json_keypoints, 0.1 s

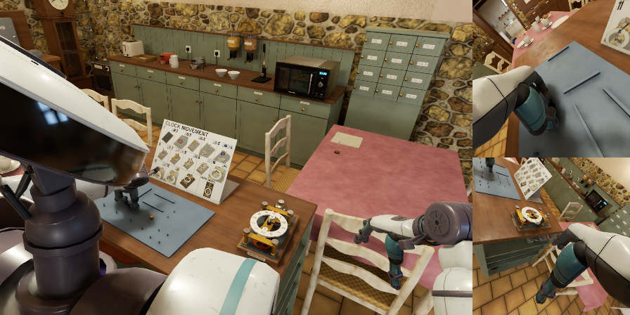R 496 -456 251, 0 0 -100, 87 50 -1, 119, tips 21 -14 152, 30 130 154, 6 130 155. L 683 468 13, 0 -1 -100, -23 -97 1, 10, tips 24 -36 133, 26 -79 136, 9 -54 93. Base. Camera -108 -245 837, 83 25 -50, 30 -95 3
{"right": {"points": [496.1, -455.1, 370.8, 435.3, -490.2, 251.2, 555.8, -420.9, 250.4], "thumb": [21.3, -13.6, 151.9], "index": [29.9, 129.6, 153.6], "middle": [5.8, 130.3, 154.5]}, "left": {"points": [683.6, 468.5, 132.6, 679.8, 453.0, 12.7, 686.8, 482.2, 12.5], "thumb": [23.8, -36.4, 133.4], "index": [26.0, -79.4, 135.9], "middle": [8.6, -54.2, 92.7]}, "base": [0.0, 0.0, 0.000]}

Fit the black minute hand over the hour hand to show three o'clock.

{"right": {"points": [495.9, -455.1, 370.9, 435.1, -490.2, 251.3, 555.7, -421.0, 250.6], "thumb": [21.2, -13.5, 151.9], "index": [30.0, 129.5, 153.6]}, "left": {"points": [683.4, 468.4, 132.7, 680.0, 454.7, 12.8, 686.1, 480.1, 12.6], "thumb": [23.8, -39.9, 133.4], "index": [26.0, -74.9, 135.9], "middle": [8.6, -54.2, 92.8]}, "base": [-0.1, 0.1, 0.000]}
